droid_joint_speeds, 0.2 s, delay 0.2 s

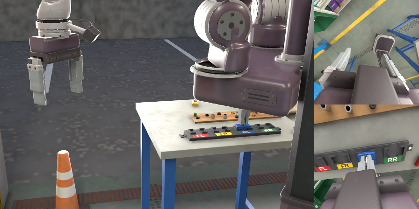R joints 53 58 33 125 0 -37 -10, 158 -319 49, 0 -1 -100, -68 -73 1, 7. L joints 43 17 15 109 0 39 -43, 323 432 320, 0 0 -100, 0 -100 0, 94. Torso joints 903. Base. Camera -262 970 562, 50 -80 -33, -85 -53 1

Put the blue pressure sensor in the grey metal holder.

[0.01, 0.00, 0.00, 0.00, -0.01, -0.01, 0.00, 0.75, 0.00, 0.00, 0.00, 0.00, 0.00, 0.00, 0.00, 0.00, 0.000, 0.000, 0.000, 0.00]
